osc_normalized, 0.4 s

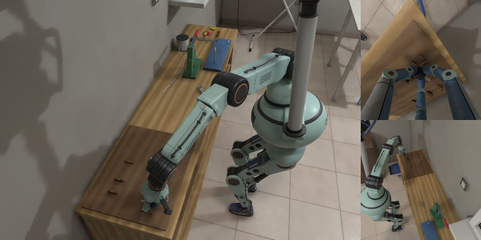R 365 612 66, 24 0 -97, 92 31 23, 17, tips 0 -16 146, 12 7 146, -16 10 147. Base. Camera 90 1091 1018, 21 -68 -70, -96 -28 -2

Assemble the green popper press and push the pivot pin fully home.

[-0.014, -0.419, 0.131, 0.004, 0.207, -0.013, 0.97, 0.000, 0.010, -0.001, -0.010, -0.002, 0.002, 0.003, -0.013, -0.003, 0.000, 0.000, 0.000]
